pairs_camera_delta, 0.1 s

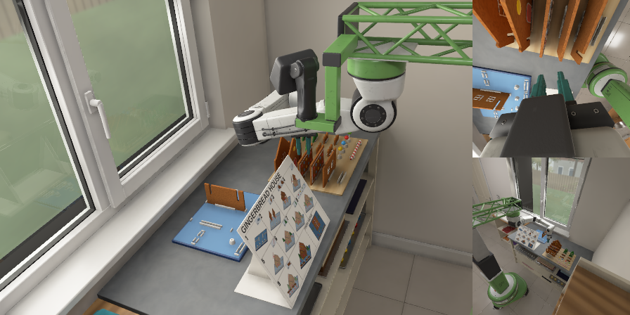R 263 -28 1672, 11 85 52, 99 -5 -12, 26. Base. Camera 1052, -11 -85 -52

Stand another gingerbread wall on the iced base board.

position x=+41 y=-12 z=+10 rotation rx=+1.0 ry=+8.1 rz=+4.9
